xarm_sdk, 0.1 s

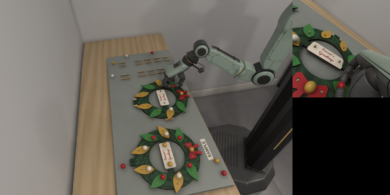R 530 105 888, 2 1 -100, 94 35 2, 5, tips 23 38 128, 25 71 130, 8 54 76, -13 52 67. Base. Camera 410 901 1636, 23 -65 -72, -95 -30 -3
arm.set_servo_cartesian([530.2, 104.8, 887.8, 178.6, 0.0, 110.6])
arm.set_gripper_position(41)
arm.move_thumb(23.1, 38.0, 128.0)
arm.move_index(24.5, 71.4, 130.4)
arm.move_middle(8.3, 53.7, 76.2)
arm.move_ring(-13.5, 52.2, 67.2)
base.move(0.0, 0.0, 0.0)

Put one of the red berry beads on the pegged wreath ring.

arm.set_servo_cartesian([530.0, 104.8, 888.0, 178.6, 0.0, 110.6])
arm.set_gripper_position(45)
arm.move_thumb(23.0, 36.9, 128.0)
arm.move_index(24.4, 72.5, 130.5)
arm.move_middle(8.3, 53.7, 76.1)
arm.move_ring(-13.5, 52.3, 67.2)
